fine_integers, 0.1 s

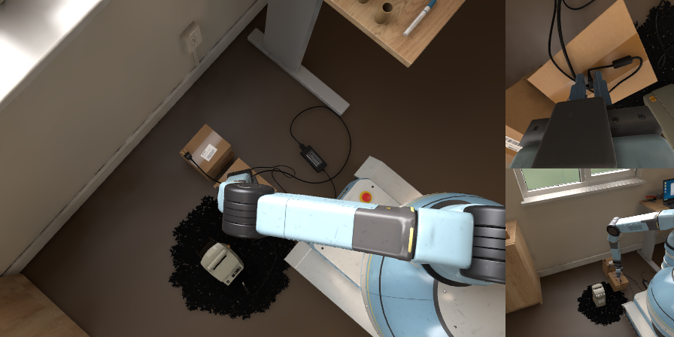R 628 150 158, -5 -10 -99, -90 44 0, 17. Camera 538 281 1764, 7 -12 -99, -76 -65 2
62765,15026,15777,16167,-25823,883,1749

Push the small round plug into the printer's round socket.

62776,15029,15030,16167,-25839,907,1749
